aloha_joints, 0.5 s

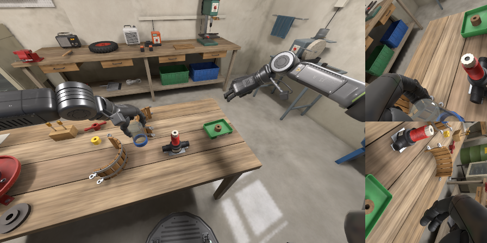R joints 103 57 -95 79 -62 60 88, 591 -306 238, 54 -8 -84, -9 98 -15, 50, tips 15 14 124, 24 79 125, 6 79 125, -10 40 66, -22 39 60. L joints 121 56 -114 125 78 -51 42, 434 153 217, 0 1 -100, -84 54 0, 47, tips 15 -16 124, 24 -78 125, 6 -78 125, -10 -41 58, -22 -41 53. Torso joints 273. Base. Head -4 42. Camera 103 -6 585, 70 -6 -71, -8 -100 0
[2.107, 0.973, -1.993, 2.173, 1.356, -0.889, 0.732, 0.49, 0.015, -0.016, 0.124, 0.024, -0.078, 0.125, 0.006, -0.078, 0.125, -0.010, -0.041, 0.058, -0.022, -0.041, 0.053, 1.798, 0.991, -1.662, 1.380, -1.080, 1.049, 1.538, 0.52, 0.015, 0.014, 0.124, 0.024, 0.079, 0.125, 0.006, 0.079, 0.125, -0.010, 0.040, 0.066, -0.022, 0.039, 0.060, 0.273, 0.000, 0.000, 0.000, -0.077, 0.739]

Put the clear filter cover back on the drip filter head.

[2.142, 0.398, -1.881, 1.997, 1.362, -1.538, 1.983, 0.34, 0.017, -0.044, 0.117, 0.023, -0.062, 0.122, 0.006, -0.063, 0.121, -0.010, -0.042, 0.056, -0.022, -0.042, 0.051, 1.801, 0.992, -1.662, 1.382, -1.080, 1.051, 1.540, 0.53, 0.015, 0.014, 0.124, 0.024, 0.079, 0.125, 0.006, 0.079, 0.125, -0.010, 0.040, 0.066, -0.021, 0.039, 0.059, 0.273, 0.000, 0.000, 0.000, -0.077, 0.739]
